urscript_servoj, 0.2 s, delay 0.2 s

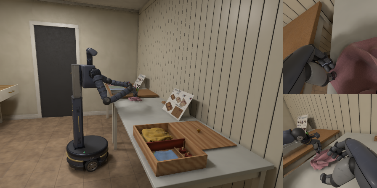R joints 12 28 -1 104 82 -59 7, 534 -162 172, 1 83 -55, 95 16 26, 49, tips 15 15 124, 21 79 125, 4 79 125, -12 80 122, -28 82 109. L joints 61 5 -60 40 22 -59 54, 740 108 15, -1 0 -100, -97 -25 1, 7, tips 15 -35 124, 21 -57 126, 4 -57 126, -13 -58 122, -27 -59 109. Torso joints 714. Base. Camera -378 -2128 605, 47 86 -21, 88 -47 4
servoj([0.2056, 0.4912, -0.0184, 1.8157, 1.4321, -1.0370, 0.1265]) # right
rq_move(124) # right
set_thumb([0.015, 0.015, 0.124]) # right
set_index([0.021, 0.079, 0.125]) # right
set_middle([0.004, 0.079, 0.125]) # right
set_ring([-0.012, 0.080, 0.122]) # right
set_little([-0.028, 0.082, 0.109]) # right
servoj([1.0564, 0.0814, -1.0456, 0.6950, 0.3889, -1.0236, 0.9423]) # left
rq_move(238) # left
set_thumb([0.015, -0.035, 0.124]) # left
set_index([0.021, -0.057, 0.126]) # left
set_middle([0.004, -0.057, 0.126]) # left
set_ring([-0.013, -0.058, 0.122]) # left
set_little([-0.027, -0.059, 0.109]) # left
set_torso([0.714])
set_base([0.000, 0.000, 0.0000])

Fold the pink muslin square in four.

servoj([0.2070, 0.4910, -0.0191, 1.8143, 1.4317, -1.0371, 0.1267]) # right
servoj([1.0520, 0.0843, -1.0458, 0.7031, 0.3912, -1.0332, 0.9410]) # left
rq_move(255) # left
set_thumb([0.015, -0.043, 0.124]) # left
set_index([0.021, -0.048, 0.125]) # left
set_middle([0.004, -0.047, 0.126]) # left
set_ring([-0.013, -0.050, 0.122]) # left
set_little([-0.028, -0.051, 0.109]) # left
set_base([0.000, 0.000, -0.0001])
